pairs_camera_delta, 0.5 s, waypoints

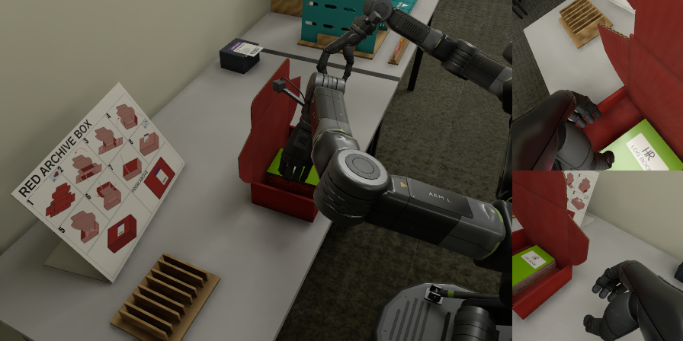R 234 -273 1268, -1 95 32, -99 -5 10, 35, tips 15 22 124, 21 72 125, 4 71 126, -13 72 122, -28 75 110. L 93 -22 1068, 5 35 94, 48 -83 28, 53, tips 15 -13 124, 21 -81 126, 4 -80 126, -13 -81 122, -27 -83 109. Base. Camera 1647, -3 -72 -69

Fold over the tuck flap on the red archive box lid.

R: position x=-25 y=-77 z=-96 rotation rx=+0.2 ry=+2.2 rz=+3.8 grip=-9 thumb thumb_x=+0 thumb_y=+5 thumb_z=+0 index index_x=+0 index_y=-5 index_z=-1 middle middle_x=+0 middle_y=-4 middle_z=-1 ring ring_x=+0 ring_y=-4 ring_z=+0 little little_x=+0 little_y=-5 little_z=+0 | L: position x=-59 y=+47 z=-76 rotation rx=+5.7 ry=-5.6 rz=+13.3 grip=+2 thumb thumb_x=+0 thumb_y=+2 thumb_z=+0 index index_x=+0 index_y=-1 index_z=+0 middle middle_x=+0 middle_y=-1 middle_z=+0 ring ring_x=+0 ring_y=-1 ring_z=+0 little little_x=+0 little_y=-1 little_z=+0 | base forward=+0 left=+0 turn_left=+0.0
